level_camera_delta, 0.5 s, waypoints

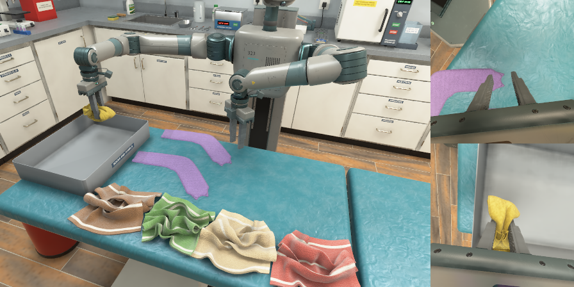R -503 608 1113, 1 100 0, -30 0 -95, 25. L 102 624 936, 1 100 0, 53 0 -85, 44. Base. Camera 724, 1 56 83, 100 -3 0

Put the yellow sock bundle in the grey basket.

R471587511500502501499 L449527519500510500500 B500500500
